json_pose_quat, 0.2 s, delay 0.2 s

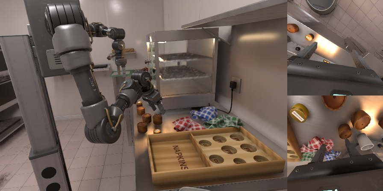R 446 -162 100, 45 7 -89, -17 99 -1, 62. L 416 324 225, 0 0 -100, 0 100 0, 110. Base. Camera 31 -913 456, 39 87 -30, 90 -43 -7
{"right": {"position": [0.446, -0.162, 0.100], "rotation": [0.232, -0.084, 0.969, 0.013], "gripper": 0.062}, "left": {"position": [0.416, 0.324, 0.225], "rotation": [0.000, 0.000, 1.000, 0.000], "gripper": 0.110}, "base": [0.000, 0.000, 0.000]}

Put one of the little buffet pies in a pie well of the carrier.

{"right": {"position": [0.452, -0.138, 0.101], "rotation": [0.245, 0.017, 0.969, -0.007], "gripper": 0.070}, "left": {"position": [0.417, 0.325, 0.224]}}
